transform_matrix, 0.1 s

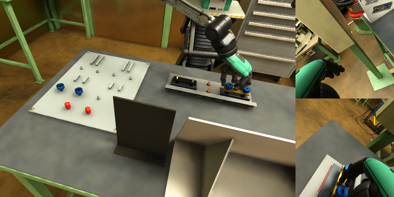R 505 7 43, 0 0 -100, 19 98 0, 28, tips 16 25 124, 24 69 126, 6 69 125, -10 40 65, -22 40 59. L 352 481 230, 0 0 -100, -100 0 0, 96, tips 15 12 123, 21 -106 124, 4 -106 125, -13 -107 122, -28 -104 102. Base. Camera 1056 -263 457, -72 -3 -69, -10 99 6
right matrix: -0.982 0.187 0.000 0.505 0.187 0.982 -0.005 0.007 -0.001 -0.004 -1.000 0.043; gripper: 0.028; thumb: 0.016 0.025 0.124; index: 0.024 0.069 0.126; middle: 0.006 0.069 0.125; ring: -0.010 0.040 0.065; little: -0.022 0.040 0.059
left matrix: -0.001 -1.000 0.001 0.352 -1.000 0.001 -0.002 0.481 0.002 -0.001 -1.000 0.230; gripper: 0.096; thumb: 0.015 0.012 0.123; index: 0.021 -0.106 0.124; middle: 0.004 -0.106 0.125; ring: -0.013 -0.107 0.122; little: -0.028 -0.104 0.102
base: 0.000 0.000 0.000

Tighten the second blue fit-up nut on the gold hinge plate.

right matrix: -0.972 -0.235 0.001 0.506 -0.235 0.972 -0.002 0.007 -0.001 -0.003 -1.000 0.042; gripper: 0.026; thumb: 0.015 0.027 0.124; index: 0.024 0.066 0.126; middle: 0.006 0.067 0.125
left matrix: -0.001 -1.000 0.001 0.352 -1.000 0.001 -0.003 0.481 0.003 -0.001 -1.000 0.229
